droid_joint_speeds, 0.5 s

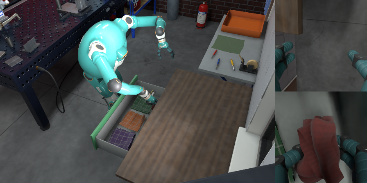R joints 89 62 -104 105 20 -34 119, 536 -177 641, 51 25 -82, 86 -23 46, 31, tips 0 -26 145, 12 22 146, -12 23 147. L joints 72 68 -39 130 68 -94 71, 465 194 861, 31 -7 -95, -95 -1 -31, 99, tips 0 58 146, 12 -58 147, -12 -57 147. Torso joints 396. Base. Camera 973 -1387 2078, -32 64 -70, 91 41 -4

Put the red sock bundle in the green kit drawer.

[-0.01, -0.11, -0.02, -0.23, 0.06, 0.15, -0.03, 0.77, 0.000, 0.000, 0.000, 0.000, 0.000, 0.000, 0.000, 0.000, 0.000, 0.00, 0.00, 0.00, 0.00, 0.00, 0.00, 0.00, 0.21, 0.000, 0.000, 0.000, 0.000, 0.000, 0.000, 0.000, 0.000, 0.000, -0.001, 0.000, 0.000, 0.000]
